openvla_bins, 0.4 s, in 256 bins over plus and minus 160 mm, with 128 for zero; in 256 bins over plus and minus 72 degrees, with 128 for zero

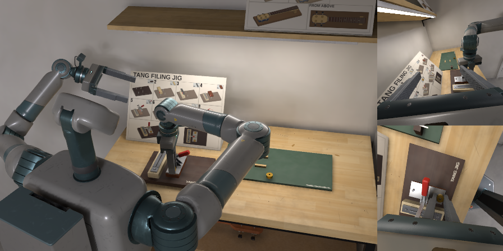R -60 162 1680, 5 83 56, -14 56 -82, 22. L -229 -140 1702, 96 28 9, -11 62 -78, 128. Base. Camera 1114, -6 -83 -55

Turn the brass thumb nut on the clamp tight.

127 128 128 127 118 121 74 128 128 128 128 128 128 255 128 128 128
